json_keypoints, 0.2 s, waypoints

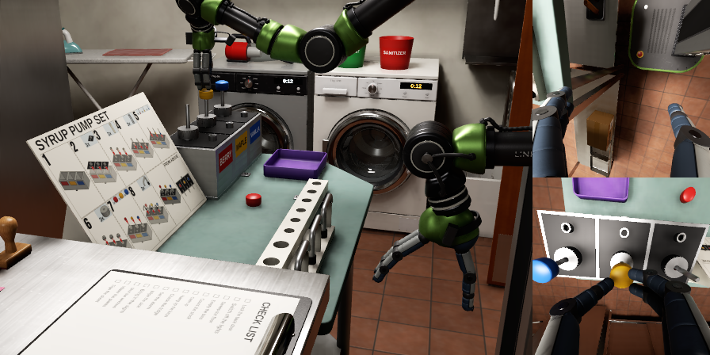R 703 -361 1051, 0 0 -100, -13 99 0, 19, tips 0 -19 144, 12 18 146, -12 18 146. L 130 219 846, 25 0 -97, -97 3 -25, 126, tips 0 75 145, 12 -74 147, -12 -74 147. Base. Camera 181 1076 1340, 23 -91 -34, -97 -24 -1
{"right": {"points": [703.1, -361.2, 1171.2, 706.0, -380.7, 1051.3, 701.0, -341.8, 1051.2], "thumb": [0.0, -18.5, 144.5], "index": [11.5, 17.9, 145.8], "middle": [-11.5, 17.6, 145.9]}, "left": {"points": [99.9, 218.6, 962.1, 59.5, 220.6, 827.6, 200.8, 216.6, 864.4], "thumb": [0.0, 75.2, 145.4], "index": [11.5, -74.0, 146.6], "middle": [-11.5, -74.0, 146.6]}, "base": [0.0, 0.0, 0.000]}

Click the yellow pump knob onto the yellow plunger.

{"right": {"points": [703.4, -361.8, 1169.2, 705.3, -374.1, 1049.2, 702.1, -349.6, 1049.2], "thumb": [0.0, -7.2, 140.2], "index": [11.5, 8.9, 142.6], "middle": [-11.5, 8.6, 142.8]}, "left": {"points": [100.1, 218.5, 962.1, 59.7, 220.5, 827.6, 201.0, 216.5, 864.4], "index": [11.5, -74.1, 146.5], "middle": [-11.5, -74.1, 146.5]}, "base": [0.0, 0.1, 0.000]}
